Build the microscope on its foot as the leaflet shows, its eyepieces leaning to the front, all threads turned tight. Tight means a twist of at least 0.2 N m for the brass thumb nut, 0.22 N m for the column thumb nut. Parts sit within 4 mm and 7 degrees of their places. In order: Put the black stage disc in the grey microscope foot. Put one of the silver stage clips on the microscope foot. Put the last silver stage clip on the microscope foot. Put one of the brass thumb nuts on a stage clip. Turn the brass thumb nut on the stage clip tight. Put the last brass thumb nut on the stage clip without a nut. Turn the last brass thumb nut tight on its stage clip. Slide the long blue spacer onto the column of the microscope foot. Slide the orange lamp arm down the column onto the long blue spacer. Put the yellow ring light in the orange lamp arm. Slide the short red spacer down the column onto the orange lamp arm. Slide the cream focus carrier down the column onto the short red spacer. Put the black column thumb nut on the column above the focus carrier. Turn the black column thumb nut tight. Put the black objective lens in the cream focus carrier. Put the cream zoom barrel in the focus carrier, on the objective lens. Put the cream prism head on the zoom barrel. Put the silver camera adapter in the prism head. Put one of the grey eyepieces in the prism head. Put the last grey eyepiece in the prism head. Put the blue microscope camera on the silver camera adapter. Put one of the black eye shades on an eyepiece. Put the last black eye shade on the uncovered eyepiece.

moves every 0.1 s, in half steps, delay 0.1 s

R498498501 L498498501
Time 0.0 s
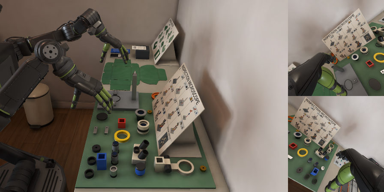C533 R463616407500600500600500506096t515488623i521606624m504606625r487607622l472604602e394612363 L470622512499600500400499494096t515512623i521394624m504394625r487393622l472396602e407607566

R498494501 L498494501
R498484501e502486500 L498484501e500488500
R497470503e502472500 L498472501e500474500
R497458503e502460500 L498458501e500462500
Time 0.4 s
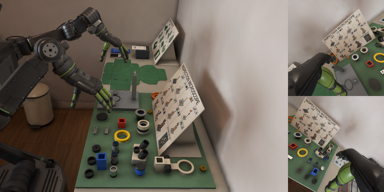C533 R463612407499600500600501506096t515488623i521606624m504606625r487607622l472604602e395609363 L470618511499600500400499494096t515512623i521394624m504394625r487393622l472396602e407604566

R498450501e501454502 L497450503e500454498
R498442501e503450505 L497444503e500450498
R497446503e503452503 L498448501e500452498
R497452503e501456502 L498452501e500456498
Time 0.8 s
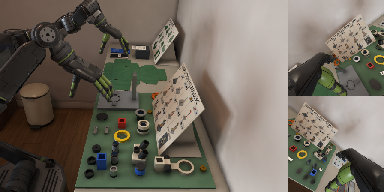C533 R463600407500600500600501506096t515488623i521606624m504606625r487607622l472604602e395599364 L471606512499600500400499494096t515512623i521394624m504394625r487393622l472396602e407593566

R498456501e502460500 L498456501e500460498
R498456501e502460500 L497458503e500460500
R498456501e500458500 L498458501e500458500
R498458501e500460500 L497458503e500460500
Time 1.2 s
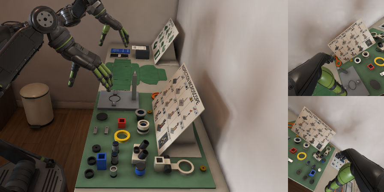C533 R463592407499600500600501506096t515488623i521606624m504606625r487607622l472604602e395590364 L471599512499600500400499494096t515512623i521394624m504394625r487393622l472396602e407584566

R498460501e500462500 L496460501e500462500
R497458503e502462500 L498458501e500462500
R497456503e502458500 L498456501e500460498
R497456503e502458500 L497458503e500460500
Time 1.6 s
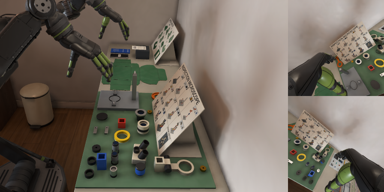C533 R463582407500600500600500506096t515488623i521606624m504606625r487607622l472604602e395581364 L471589511499600500400499494096t515512623i521394624m504394625r487393622l472396602e407575566

R496462501e499462498 L497464503e501464502
R496474501e499470498 L497474503e501472502
R498488501
hold
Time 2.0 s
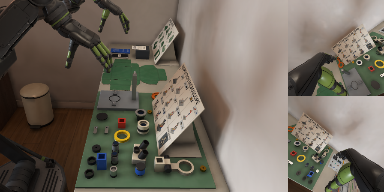C533 R463579407499600500600501506096t515488623i521606624m504606625r487607622l472604602e394575363 L471585512499600501400499494096t515512623i521394624m504394625r487393622l472396602e407569567

hold
hold
hold
hold
L498496501 B506500505
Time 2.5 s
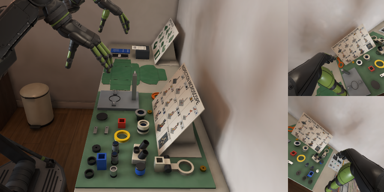C533 R463579407499600500600501506096t515488623i521606624m504606625r487607622l472604602e394575363 L470585512499600501400499494096t515512623i521394624m504394625r487393622l472396602e407570566

B517500515
B530500526
B539500534
B544500537
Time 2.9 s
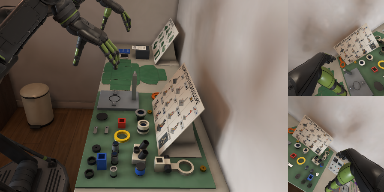C533 R477578417500600500599500513096t515488623i521606624m504606625r487607622l472604602e413575369 L478584521499600501401500487096t515512623i521394624m504394625r487393622l472396602e412570572

B544500537
B539500533
B529500526
B517500516
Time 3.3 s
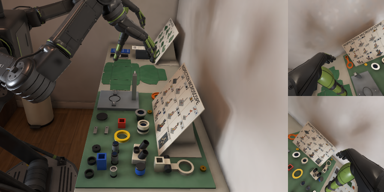C533 R500579432499600499598501522096t515488623i521606624m504606625r487607622l472604602e440575378 L491585537498600500402498478096t515512623i521394624m504394625r487393622l472396602e419569581

hold
hold
hold
hold
